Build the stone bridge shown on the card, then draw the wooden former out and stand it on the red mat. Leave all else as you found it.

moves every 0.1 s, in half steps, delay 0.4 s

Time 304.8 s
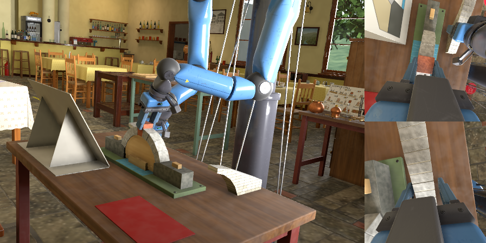C512 R471602606467587538575500566064e519527654 L474571554470589535576500565039e568527554

hold
hold
hold
R500476497501496498500 L505484494
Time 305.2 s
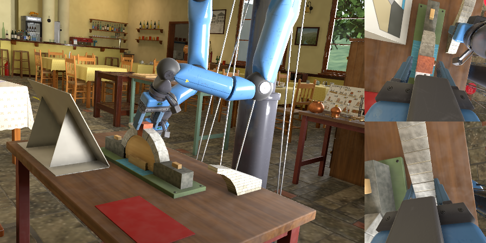C512 R471602606467587538575500566044e519527654 L474571554470589535576500565064e568527554

R498450496502492497500 L512466487
R494424488504484491500 L520450480501496498500
R493408483506476485500 L530440475504490495500
R491412479504470481500 L546442474503484492500
R489428477502470480500 L559454473503478490500
R486442478500470480500 L567470479502474487500
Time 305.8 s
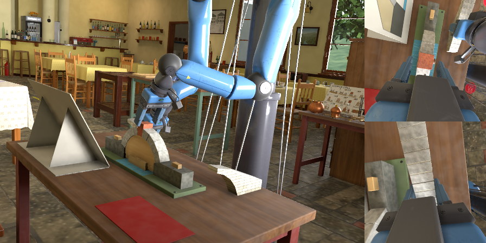C512 R470595605468587537572497569044e520527655 L475566552470589535576500565064e569527553

R482448477497468480500 L574484487501474486500
R481454479496468482500 L575494492499474484500
R479458478494468484500 L574498497499472484500
R476460478493468485500 L574502499501472486500
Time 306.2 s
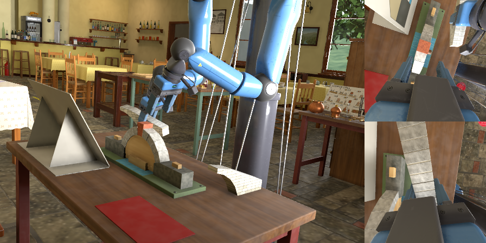C512 R468578600474591532553486583044e520527653 L486554546470590533566494575064e573528554

R474462478492468487500 L574504499499472487500
R472464477491466489500 L570506499498472486500
R469466478490464490500 L566506498498472486500
R468466479490466493500 L561506494498472486500
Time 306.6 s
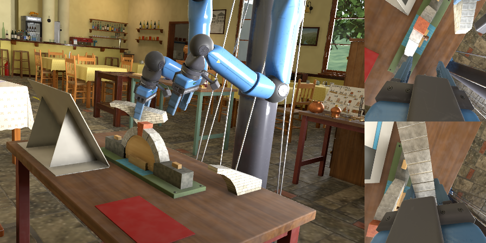C512 R463569596480595523528483595044e519528648 L502553544474593527548488587064e583528558

R470468483489466495500 L557508489498472486500
R472470487491464496500 L553512484498472486500
R474472488492464497500 L550516482497472488500
R477474488492466497500 L545518478497472488500
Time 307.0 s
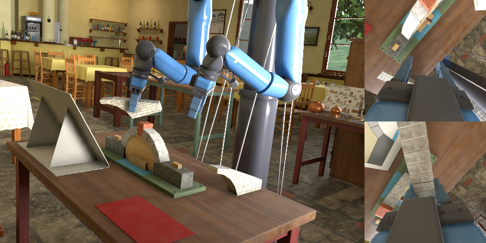C512 R457562591484598511501489599044e516528643 L517554543478595520526486595064e595527564

R480476490492464497500 L542522473498472486500
R481478492492464497500 L538528468498472486500
R484480491494464498500 L536534464496472485500
R487484493493464500500 L535540459496472485500
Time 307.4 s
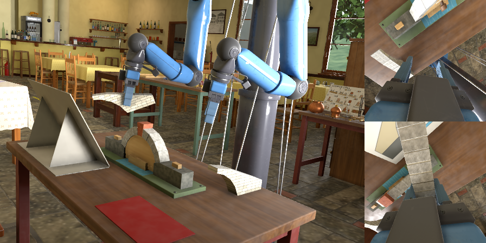C512 R450557588486599499473497596044e513528639 L528557540484598514503486599064e603526569

R489486492493464500500 L534544456496474485500
R490486493493464500500 L536546454496474485500
R493488493494464498500 L537548452499472484500
R497492493494464498500 L537548455499472484500
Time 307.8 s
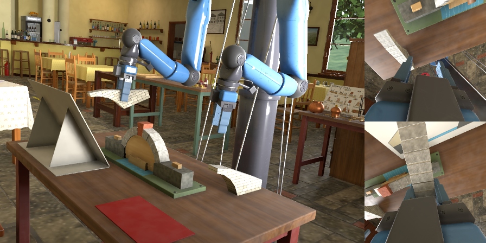C512 R446554586490599491447502585044e510528637 L536564532492599510480489597064e604525572

R497494493493464500500 L537546462498474486500
R500494493493464500500 L535542471497476488500
R503496492491464499500 L530534479498478489500
R506498492491464499500 L521524488499480492500
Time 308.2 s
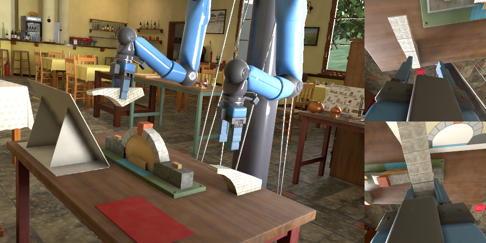C512 R444552584495598483425507566044e507528636 L544575522502600509459493591064e600525574

R507500493491464499500 L513518492498486496500
R509502494491464499500 L508512496498490499500
R510504493491464499500 L504506498498492499500
R510504493490466500500 L503504500
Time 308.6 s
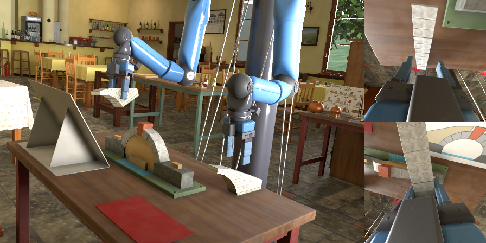C512 R444553582501597476410512541044e506528635 L551583516510599509443498582064e596526573

R510506493490466500500 L502502501500498500500
R510508493488464499500 L502500501
R510512493487464501500
R509514494486466502500
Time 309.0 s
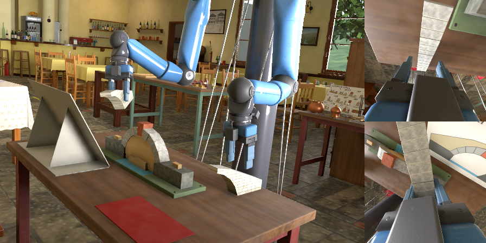C512 R446555580510595470402514513044e505528635 L552586515510599509437500578064e595526573

R510518497486466502500
R510522497488466503500
R510526497488466503500
R511534498488466503500
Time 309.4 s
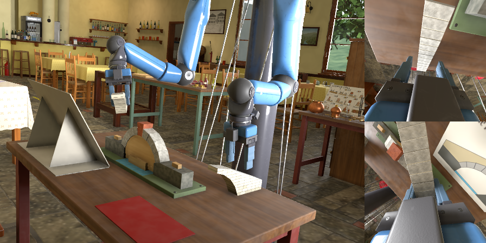C512 R448558578519592465402514484044e504528635 L553586515510599509436500577064e595526573

R512542501486468505500
R512548504489472505500
R513546507492476504500
R511536505495482504500
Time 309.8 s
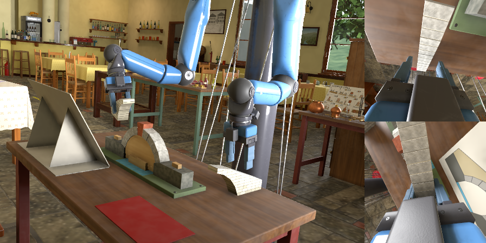C512 R450565577526589462410509458044e504528635 L553586515510599509436500577064e595526573

R508524506498490503500
R504514505499494502500
R502508504499496502500
hold
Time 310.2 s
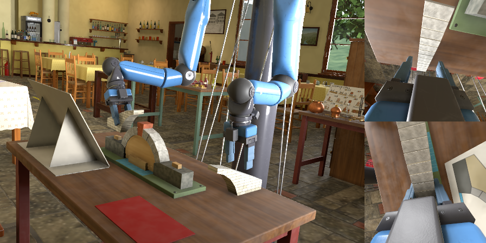C512 R452576578532587461421502439044e505528636 L552586515510599509436500577064e595526573

hold
hold
hold
R502494501
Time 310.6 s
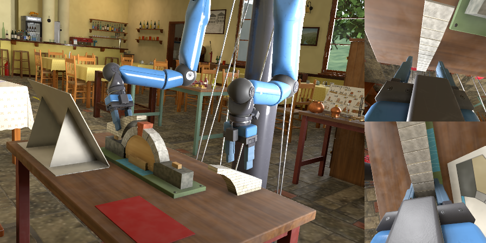C512 R453580578532587462424500436044e506528636 L552586515510599509436500577064e595526573

hold
R502494501500498500500
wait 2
R502502501 L503520502
R500510503 L506542505
R500512503498500499500 L508552506
